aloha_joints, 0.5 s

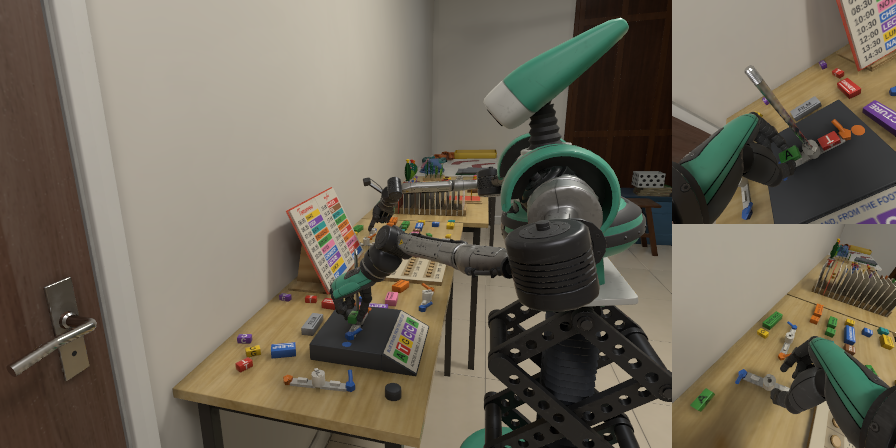R joints 51 67 -45 90 -149 75 -65, 595 -506 82, 44 6 -90, 12 -99 -1, 17, tips 15 24 125, 15 69 126, 7 43 74, -10 40 66, -21 39 60. L joints 55 86 -60 133 50 -52 63, 447 244 84, 1 -16 -99, -100 -1 -1, 6, tips 16 -31 124, 16 -59 125, 7 -46 63, -10 -43 56, -22 -42 51. Torso joints 214. Base. Camera 183 1073 519, 32 -91 -25, -95 -32 -4
[0.955, 1.494, -1.048, 2.330, 0.867, -0.914, 1.101, 0.06, 0.016, -0.031, 0.124, 0.016, -0.059, 0.125, 0.007, -0.046, 0.063, -0.010, -0.043, 0.056, -0.022, -0.042, 0.051, 0.889, 1.165, -0.782, 1.577, -2.606, 1.312, -1.140, 0.18, 0.015, 0.024, 0.125, 0.015, 0.069, 0.126, 0.007, 0.043, 0.074, -0.010, 0.040, 0.066, -0.021, 0.039, 0.060, 0.214, 0.000, 0.000, 0.000]

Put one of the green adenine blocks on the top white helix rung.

[0.940, 1.469, -1.059, 2.309, 0.846, -0.910, 1.094, 0.00, 0.017, -0.042, 0.121, 0.018, -0.048, 0.121, 0.007, -0.045, 0.063, -0.010, -0.043, 0.056, -0.022, -0.042, 0.050, 0.890, 1.165, -0.782, 1.578, -2.606, 1.312, -1.141, 0.17, 0.015, 0.024, 0.125, 0.015, 0.069, 0.126, 0.007, 0.043, 0.074, -0.010, 0.040, 0.065, -0.021, 0.039, 0.060, 0.214, 0.000, 0.000, 0.000]
